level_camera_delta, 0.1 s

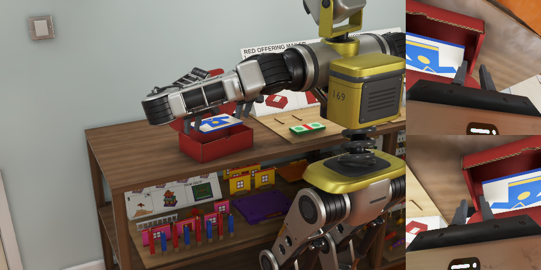R 118 608 1632, -20 94 27, -83 -2 -56, 29. L -63 606 1512, -17 94 30, -84 3 -55, 29. Base. Camera 718, -2 38 92, 100 4 0

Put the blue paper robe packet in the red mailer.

R498499498500499501501 L503501501500500499501 B500500500
